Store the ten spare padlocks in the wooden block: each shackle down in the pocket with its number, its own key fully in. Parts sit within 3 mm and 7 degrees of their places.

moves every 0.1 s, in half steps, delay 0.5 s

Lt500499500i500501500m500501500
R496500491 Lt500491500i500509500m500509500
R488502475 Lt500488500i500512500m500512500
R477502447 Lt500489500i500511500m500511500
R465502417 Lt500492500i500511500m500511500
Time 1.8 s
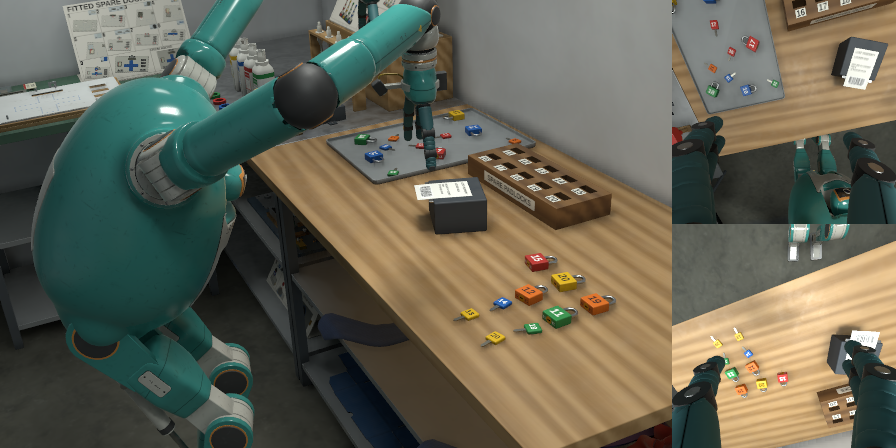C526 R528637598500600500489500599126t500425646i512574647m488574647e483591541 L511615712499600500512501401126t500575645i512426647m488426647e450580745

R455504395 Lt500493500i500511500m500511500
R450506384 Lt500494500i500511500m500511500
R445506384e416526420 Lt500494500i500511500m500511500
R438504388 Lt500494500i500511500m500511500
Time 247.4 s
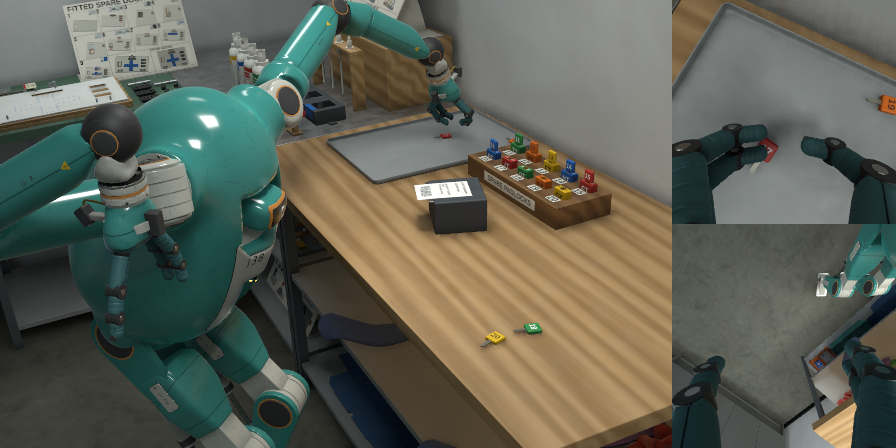C526 R427640489500600500534500594126t500425646i512574647m488574647e361617497 L566692778530592526570498428032t500525630i512476631m488476631e489605733

hold
L500502500
hold
L500502500
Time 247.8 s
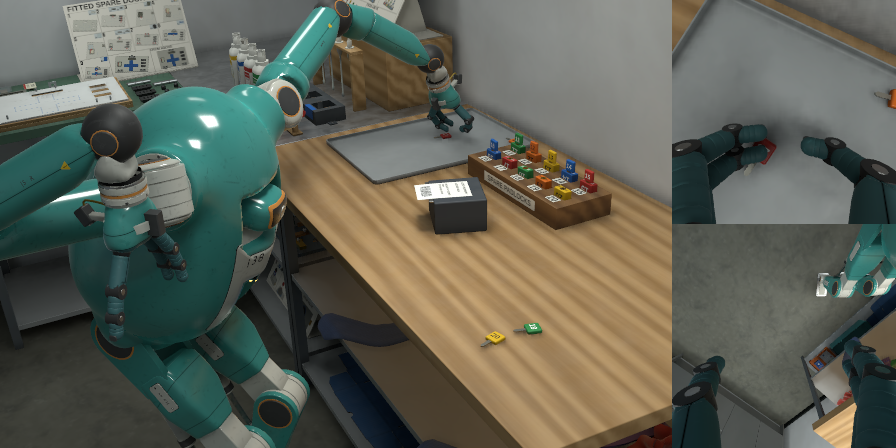C526 R427640489500600500534500594126t500425646i512574647m488574647e361617497 L565697777529592526570498429032t500525630i512476631m488476631e491607733

Lm500499501
hold
L496502497m500498501
L490502494
L481504487
L469504477
L462502471
L457502469
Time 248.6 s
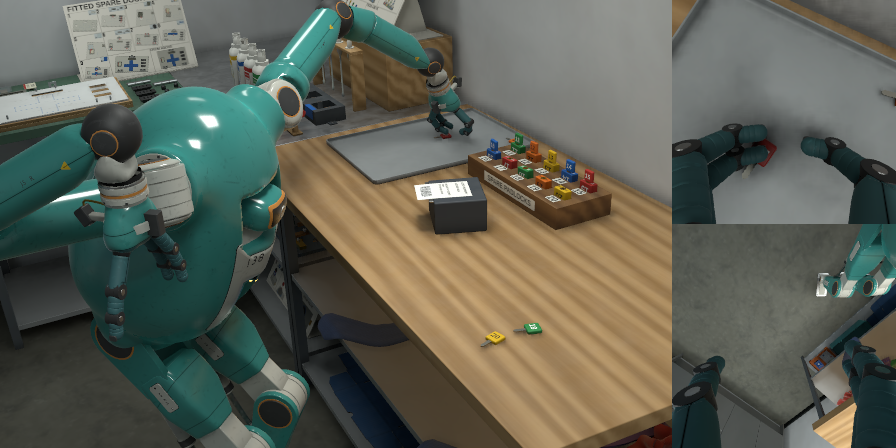C526 R427640489500600500534500594126t500425646i512574647m488574647e361617497 L565698777529592526570498429032t500525630i512476631m488477630e491607733

L457502469m500498502
L457502469498500501500
L459502469m500498502
L459504469
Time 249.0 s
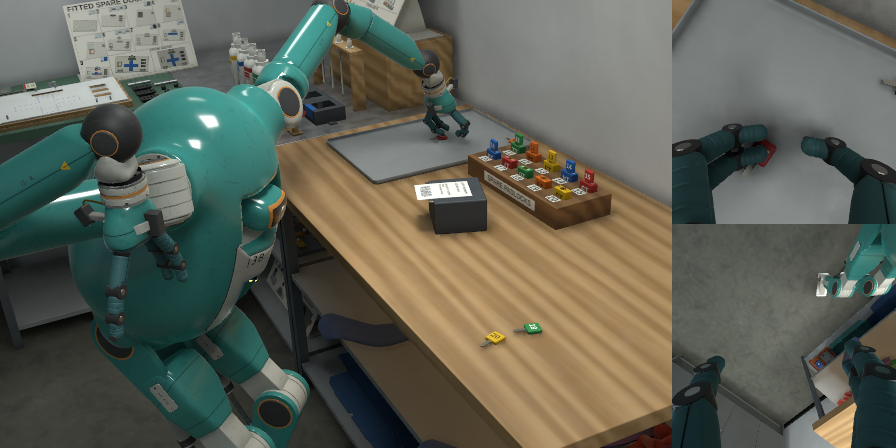C526 R427640489500600500534500594126t500425646i512574647m488574647e361617497 L562698774529592526570498429032t500525630i512476631m488477630e488603732

L457504469e485472487
L457504469
L459502469
L460502470
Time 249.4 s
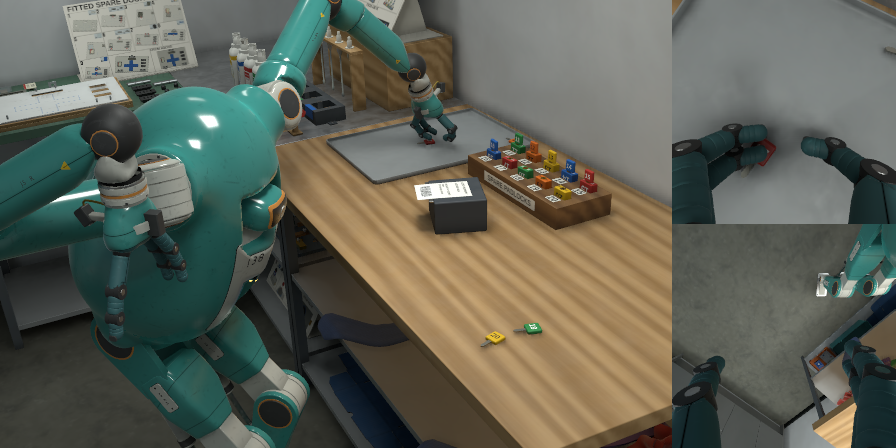C526 R427640489500600500534500594126t500425646i512574647m488574647e361617497 L553698767529592526570498429032t500525630i512476631m488476630e484595730

L467502476
L477504480m500498501
L488500488
L496496495
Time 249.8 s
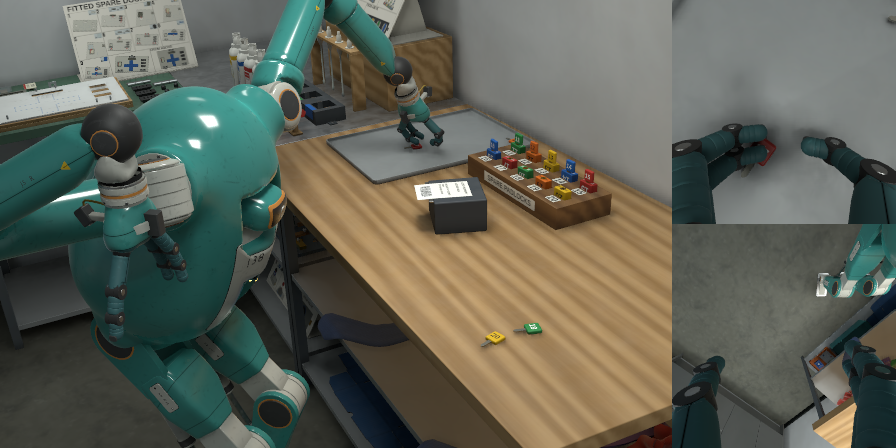C526 R427640489500600500534500594126t500425646i512574647m488574647e361617497 L543698761529592526570498429032t500525630i512476631m488476631e481589726

L499486503497500504500
L499478503495502513500m500501500
L495478504491506528500m500501499
L491484504483510548500
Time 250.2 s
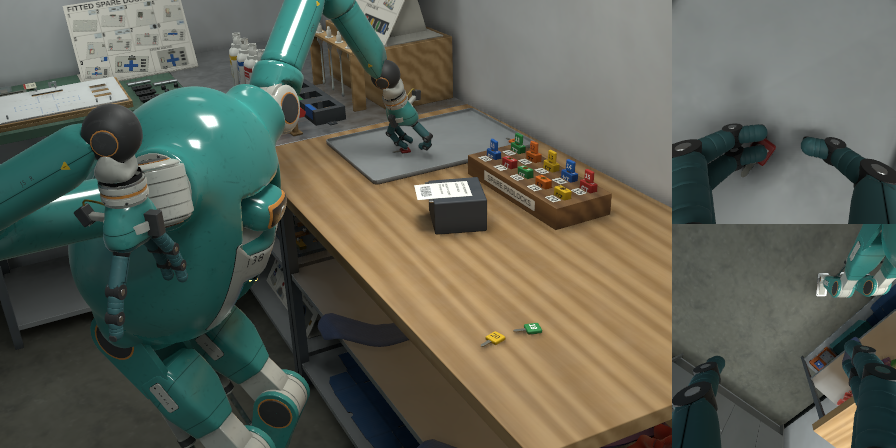C526 R427640489500600500534500594126t500425646i512574647m488574647e361617497 L536698755529592526570498429032t500525630i512476631m488476631e482582720

L488490503476514562500m500501499
L487496501471516569500
L484504503468516573500
L482510504465514572500
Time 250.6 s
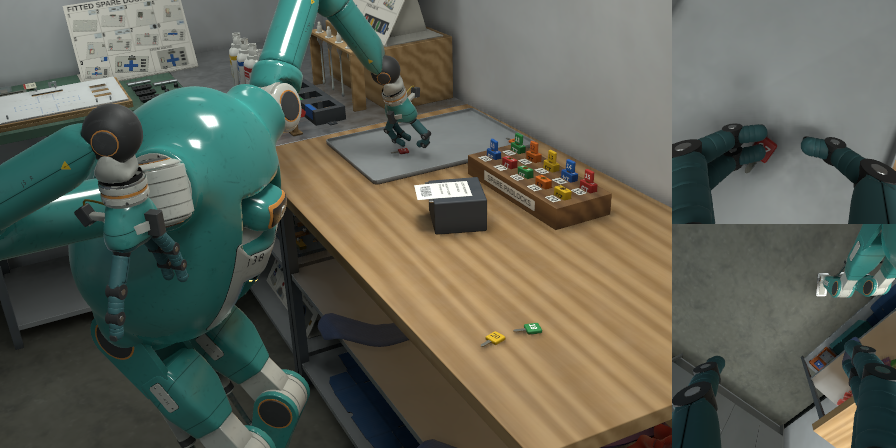C526 R427640489500600500534500594126t500425646i512574647m488574647e361617497 L535695755525594524570500429033t500525630i512476631m488474632e477583723

L482514504468512564500
L484514503474510548500
L487508501484506532500
L494504501494502516500
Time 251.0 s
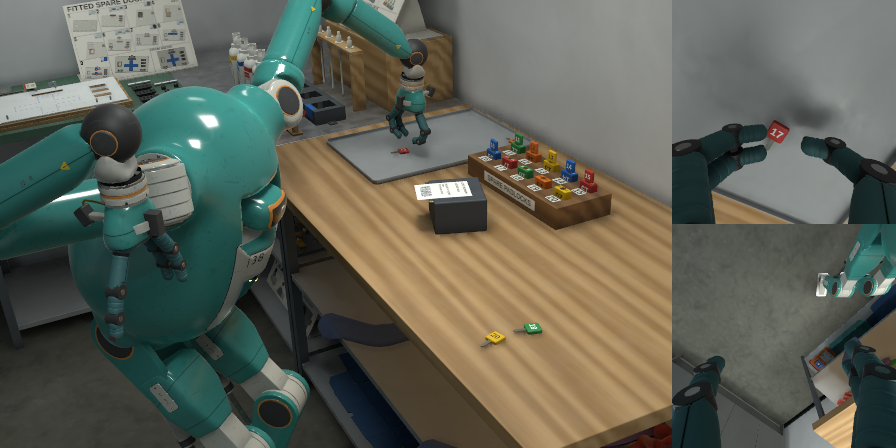C526 R427640489500600501534500594126t500425646i512574647m488574647e361617497 L532693755485599508559515421032t500525630i512476631m488476631e482595730

hold
hold
hold
hold
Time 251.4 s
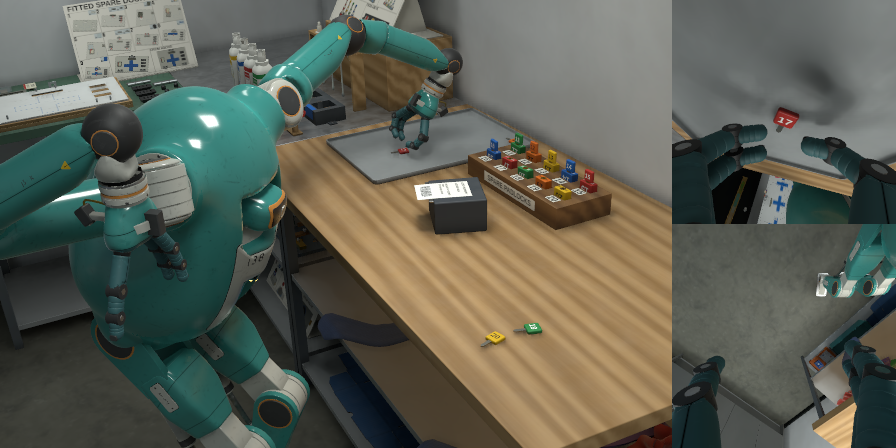C526 R427640489500600500534500594126t500425646i512574647m488574647e361617497 L528694755443581488544518412032t500525630i512476631m488476631e499620732

L498506501500502500500
L496512502500504500500
L496518500501504502500
L497522499t500496500i500504500m500504500
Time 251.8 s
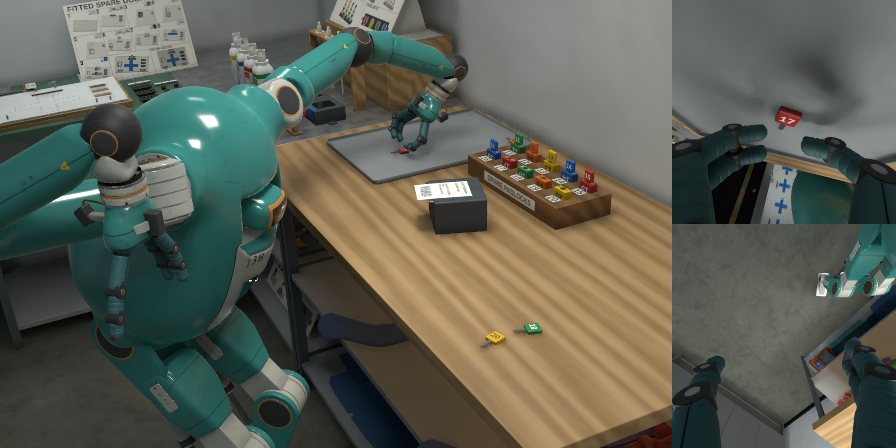C526 R427640489500600500534500594126t500425646i512574647m488574647e361617497 L527695756437577487542519411032t500525630i512476631m488476631e501624732

L500518500500502500500t500490500i500505500m500510500
L500510500t500496500i500505500m500505500
L500504500t500497500i500505500m500505500
Lt500504500i500505500m500504500
Lt500502499i500501500m500501500
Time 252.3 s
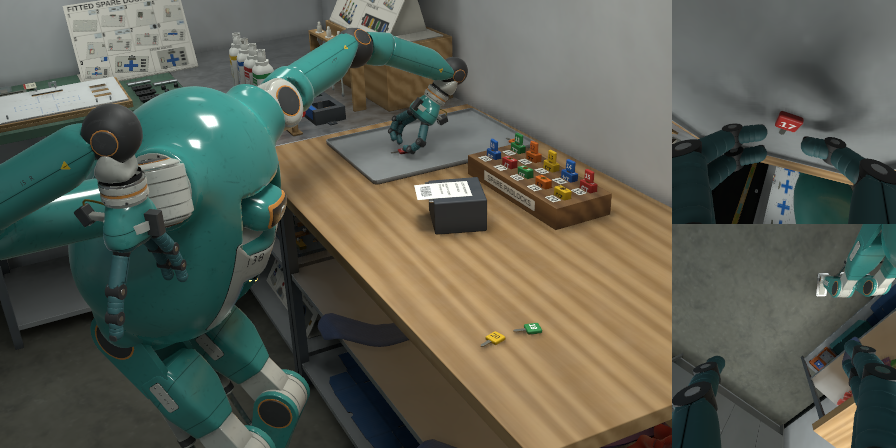C526 R427640489500600500534500594126t500425646i512574647m488574647e361617497 L526697756437576488540519410032t500525630i512476631m488476631e501625732

Lt500499498i500501499m500501499
Lt500495498i500504499m500503499
Li500504499
hold
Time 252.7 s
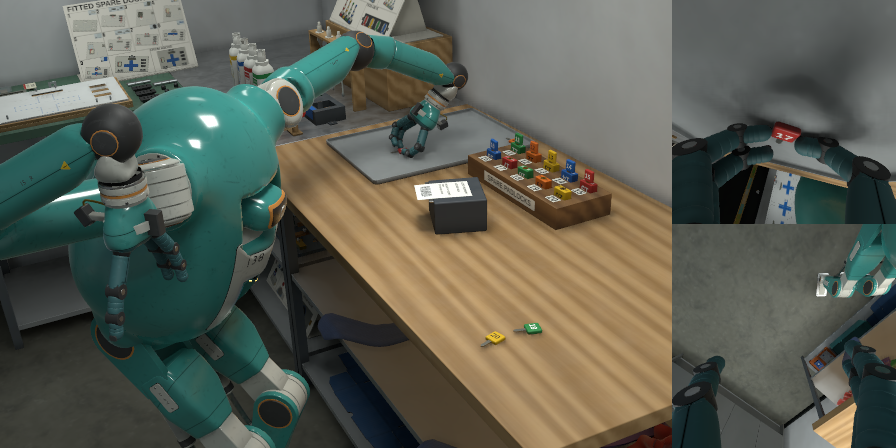C526 R427640489500600500534500594126t500425646i512574647m488574647e361617497 L526699756436576489539519410020t500519630i512481631m488483631e502626732

L500494500i500505499
L503484496501500497500t500497499m500501500
L514468487504498489500t500498499i500504499
L530456475508498479500i500503499m500499500
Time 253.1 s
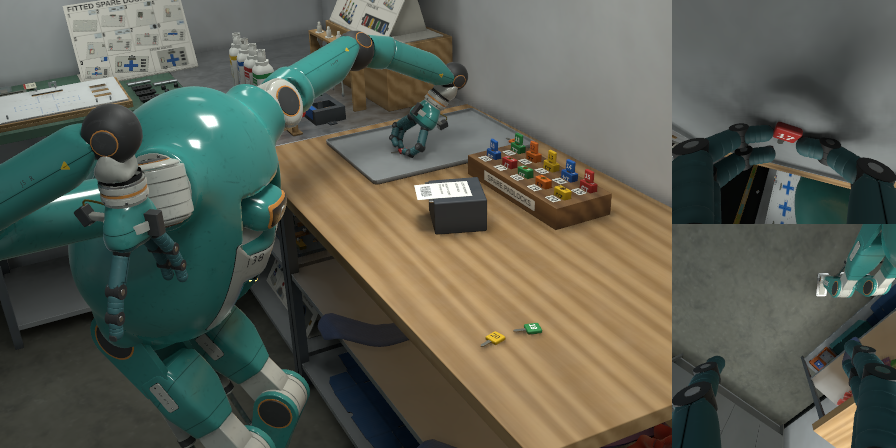C526 R427640489500600500534500594126t500425646i512574647m488574647e361617497 L526699756436576489539519410018t500519629i512482630m488486630e502626732

L550450456512496465500
L568450437517496452500
L578452426521494441500t500498499
L582454421521492437500i500504498m500501500
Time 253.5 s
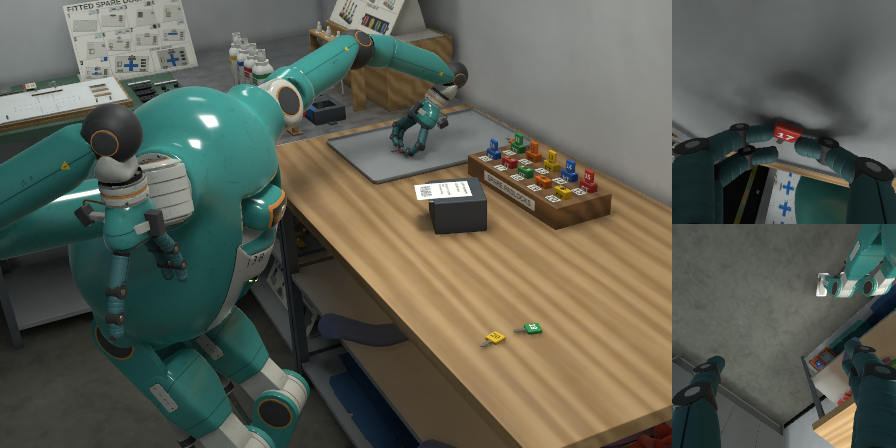C526 R427640489500600500534500594126t500425646i512574647m488574647e361617497 L526698755437577489539519410017t500519629i512482631m488488630e501625732

L584456421518492436500t500497499
L587456422518492436500
L585458422518492436500i500504498m500501499e475472494
L584460421517494437500
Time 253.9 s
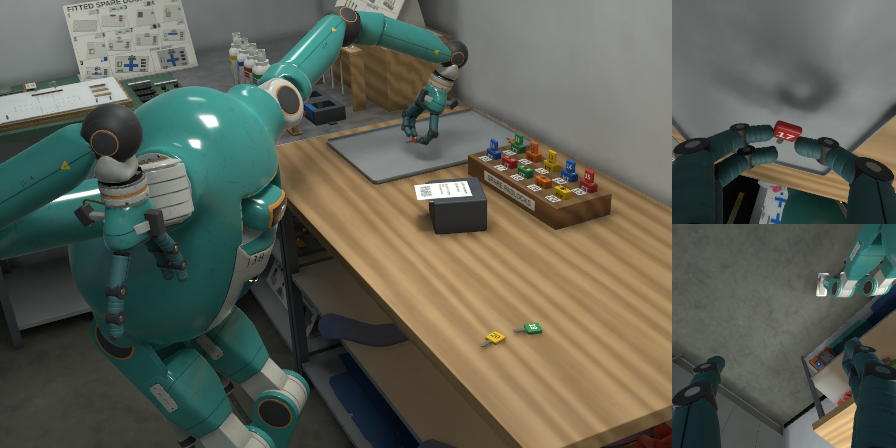C526 R427640489500600500534500594126t500425646i512574647m488574647e361617497 L537688746459591496545517412017t500519629i512482631m488487630e494609732

L584460421516494435500t500496498i500505498m500502500
L581466422515494438500
L574480427513496443500
L563496442510496451500
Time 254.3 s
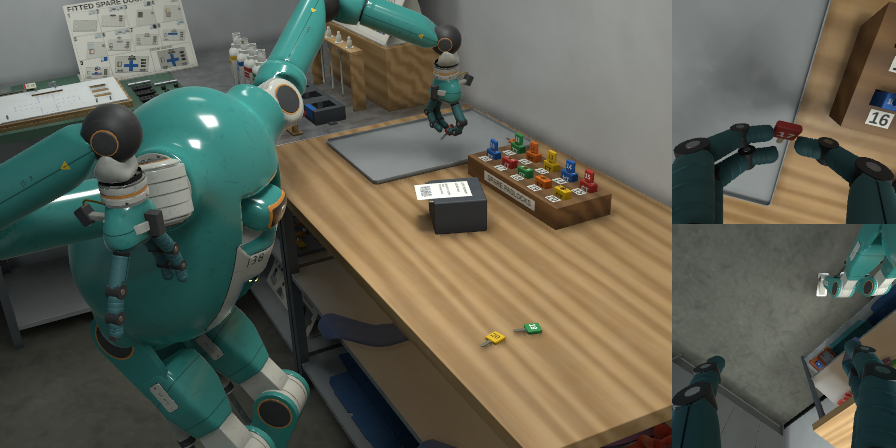C526 R427640489500600500534500594126t500425646i512574647m488574647e361617497 L557679729505599511556507417017t500519629i512483631m488488630e484596730

L544518462505498464500
L526536479503498479500
L512536492i500505499
L504526498501500497500t500497499i500504500m500499501
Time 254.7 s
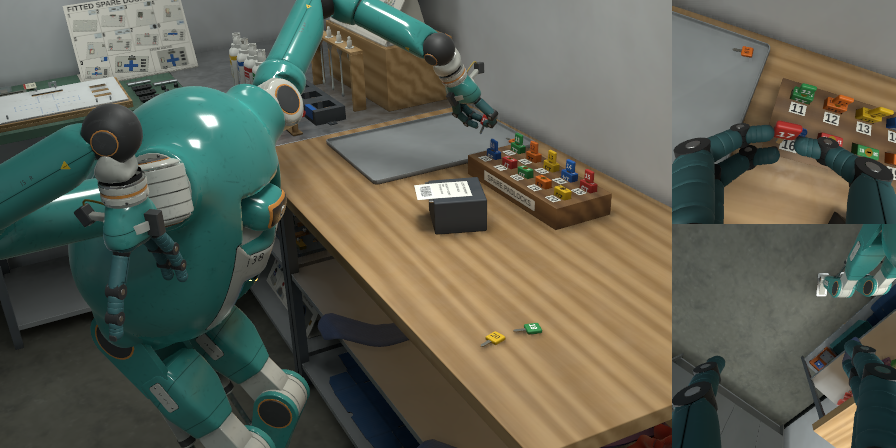C526 R427640489500600500534500594126t500425646i512574647m488574647e361617497 L576670712549583525558490419016t500519630i512483630m488489629e485595729

L498512501
L498504501i500504499
hold
hold
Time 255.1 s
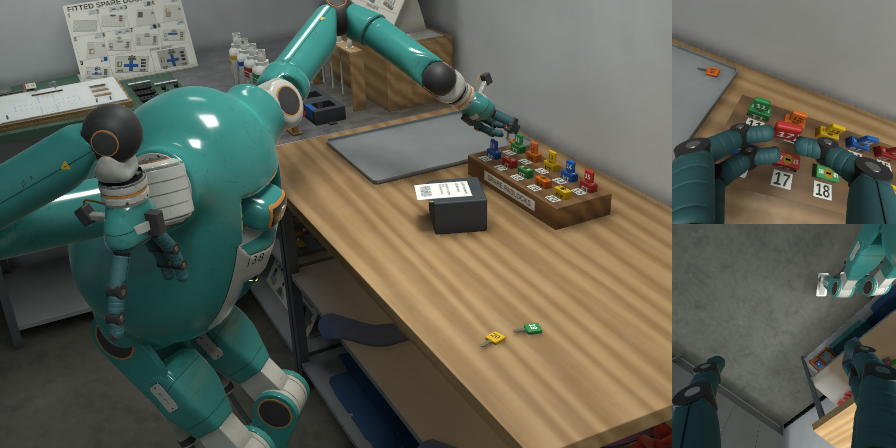C526 R427640489500600500534500594126t500425646i512574647m488574647e361617497 L587672703570565530555478419015t500518630i512483630m488490629e494606731

hold
L498502492501502497500
L495506485504504494500
L493510477505504491500
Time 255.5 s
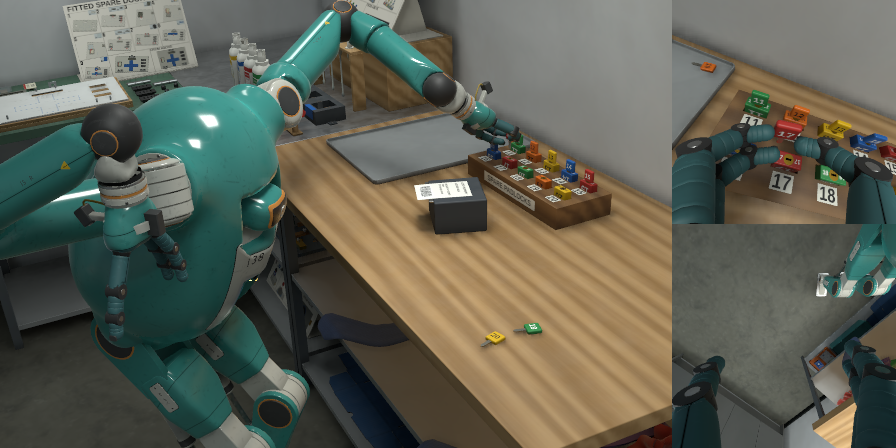C526 R427640489500600500534500594126t500425646i512574647m488574647e361617497 L587676703570564530555478419016t500518630i512483632m488489630e495609731

L494510474506506490500
L495510480505504491500
L497508488502502495500
hold
hold
